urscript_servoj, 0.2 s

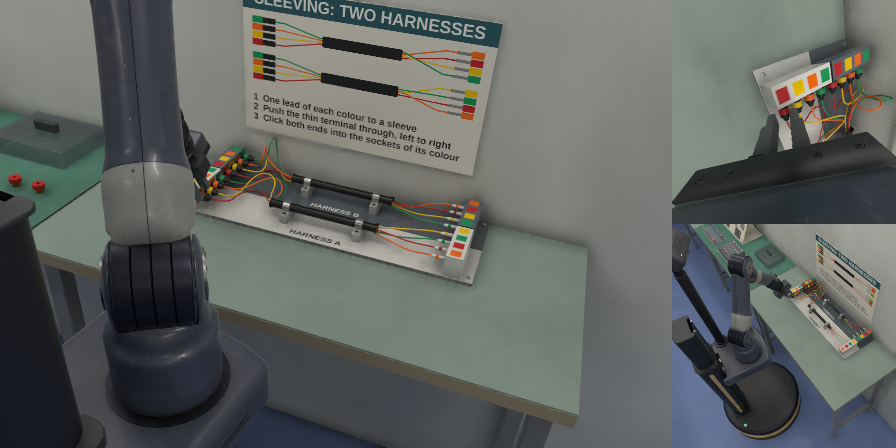R joints -39 33 107 -49 22 166, 455 241 62, 49 4 -87, 86 9 50, 19. Torso joints 456. Base. Camera -380 -430 691, 76 34 -55, 44 -89 6
servoj([-0.6812, 0.5732, 1.8692, -0.8478, 0.3778, 2.9020])
rq_move(212)
set_torso([0.456])
set_base([0.000, 0.000, 0.0000])

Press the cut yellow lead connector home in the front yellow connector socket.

servoj([-0.7108, 0.4552, 1.9092, -0.7208, 0.4499, 2.7894])
